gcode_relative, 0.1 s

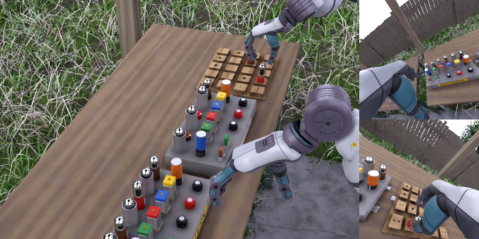R 648 -382 117, 1 0 -100, 84 -54 1, 47, tips 21 24 154, 33 92 155, 9 92 155. L 799 495 309, 0 0 -100, -100 0 0, 119, tips 22 14 152, 30 -130 154, 6 -130 154. Base. Camera 935 1224 1062, 1 -79 -61, -100 0 -2

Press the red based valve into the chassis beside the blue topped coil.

T1 G91 G1 X-2.6 Y-3.5 Z-3.4 A-0.1 B0.1 C-0.6 S46.6
